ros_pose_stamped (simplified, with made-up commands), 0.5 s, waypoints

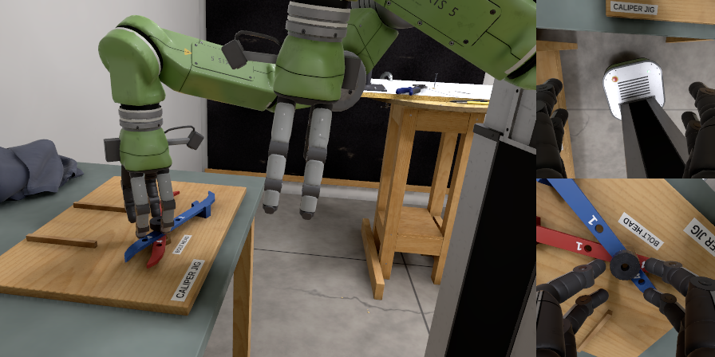R 495 -81 59, 0 0 -100, -37 93 0, 39, tips 19 -28 147, 18 28 147, -18 28 146, -18 -28 146. L 303 81 194, 6 -10 -99, -23 -97 9, 126, tips 18 74 147, 18 -74 147, -18 -74 147, -18 74 147. Base. Camera 396 509 349, -14 -93 -35, -99 13 4
right_pose: {position: {x: 0.4949, y: -0.0811, z: 0.0585}, orientation: {x: 0.187, y: -0.982, z: -0.001, w: 0.001}}
right_gripper: {position: 0.0395}
right_thumb: {thumb_x: 0.0186, thumb_y: -0.0278, thumb_z: 0.1465}
right_index: {index_x: 0.0184, index_y: 0.0277, index_z: 0.1468}
right_middle: {middle_x: -0.0184, middle_y: 0.0279, middle_z: 0.1463}
right_ring: {ring_x: -0.0184, ring_y: -0.0280, ring_z: 0.1463}
left_pose: {position: {x: 0.3033, y: 0.0806, z: 0.1945}, orientation: {x: 0.992, y: -0.114, z: 0.038, w: 0.048}}
left_gripper: {position: 0.1261}
left_thumb: {thumb_x: 0.0184, thumb_y: 0.0740, thumb_z: 0.1466}
left_index: {index_x: 0.0184, index_y: -0.0741, index_z: 0.1465}
left_middle: {middle_x: -0.0184, middle_y: -0.0741, middle_z: 0.1465}
left_ring: {ring_x: -0.0184, ring_y: 0.0741, ring_z: 0.1465}
base: {forward: 0.0000, left: 0.0000, turn_left: 0.000}

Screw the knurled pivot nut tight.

right_pose: {position: {x: 0.4800, y: -0.0702, z: 0.0585}, orientation: {x: 0.678, y: -0.735, z: -0.002, w: 0.001}}
right_gripper: {position: 0.0396}
right_thumb: {thumb_x: 0.0189, thumb_y: -0.0280, thumb_z: 0.1469}
right_index: {index_x: 0.0184, index_y: 0.0279, index_z: 0.1464}
right_middle: {middle_x: -0.0184, middle_y: 0.0281, middle_z: 0.1463}
right_ring: {ring_x: -0.0184, ring_y: -0.0282, ring_z: 0.1463}
left_pose: {position: {x: 0.3032, y: 0.0806, z: 0.1945}, orientation: {x: 0.992, y: -0.114, z: 0.038, w: 0.047}}
base: {forward: 0.0002, left: 0.0001, turn_left: 0.000}
